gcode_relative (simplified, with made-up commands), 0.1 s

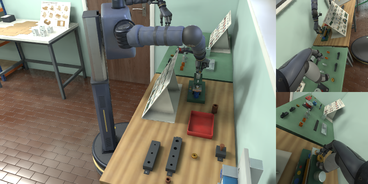R 539 -92 934, 0 0 -100, 64 77 0, 23, tips 15 25 125, 24 63 126, 6 63 126, -10 40 66, -21 39 60. L 418 399 1093, 0 0 -100, -33 94 0, 57, tips 15 -11 124, 24 -82 125, 6 -83 126, -10 -40 66, -21 -40 59. Base. Camera -6 -1329 1672, 9 82 -56, 99 -13 -4

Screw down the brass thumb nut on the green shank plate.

T1 G91 G1 X0.0 Y0.0 Z0.0 A0.0 B0.0 C0.0 S6.8
T1 M100 (thumb) 0.5 2.9 -0.5
T1 M100 (ring) 0.0 0.0 -1.4
T1 M100 (little) -0.1 0.0 -1.1
T2 G91 G1 X0.0 Y0.0 Z0.0 A0.0 B0.0 C0.0 S56.4
